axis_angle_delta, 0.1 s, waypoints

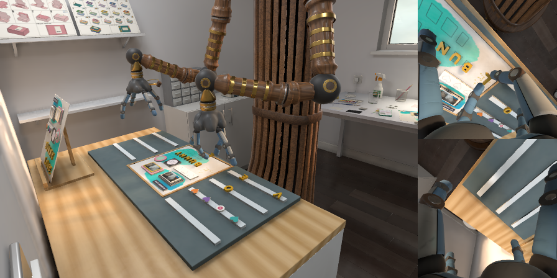R 522 -430 156, 0 -1 -100, 100 0 0, 195, tips 0 -110 179, 146 0 158, 0 109 178, -146 0 158. L 487 113 77, 0 0 -100, -100 2 0, 27, tips 0 23 179, 136 0 166, 0 -23 178, -134 0 167. Base. Camera 1046 874 505, -55 -75 -36, -79 60 -6

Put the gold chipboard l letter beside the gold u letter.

right position: 0.0 0.0 0.0; rotation: 0.20 -0.97 -0.10 0.9; thumb: 0.0 0.0 0.0; index: -0.1 0.0 0.0; ring: 0.0 0.0 0.0
left position: -1.2 -5.5 -0.3; rotation: -0.10 -0.37 0.92 1.4; gripper: 1.2; thumb: 0.0 -0.4 -0.2; index: 0.0 0.0 0.0; middle: 0.0 0.3 -0.1; ring: 0.0 0.0 0.0
base: 0.0 0.0 0.0
